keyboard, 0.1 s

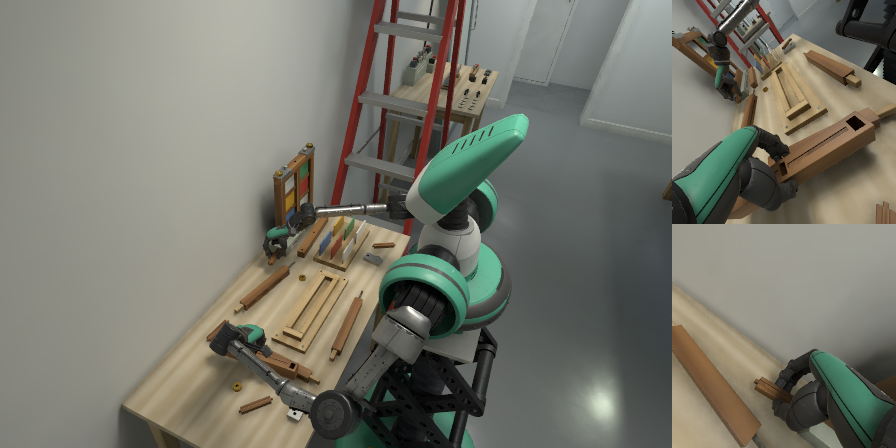R -169 1096 1180, -8 98 -16, -96 -3 27, 13, tips 16 33 123, 23 62 125, 7 61 125, -10 42 56, -22 41 51. L -179 1086 745, 0 100 -1, -31 -1 -95, 25, tips 15 -26 124, 25 -66 126, 7 -66 125, -10 -42 56, -22 -42 51. Base. Camera 1158, 3 62 78, 100 -5 0

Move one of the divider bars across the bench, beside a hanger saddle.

R> d14 r13 s8 q4 x13 ring 0 2 -1 little 0 1 -1 L> d6 r10 w9 q4 x15
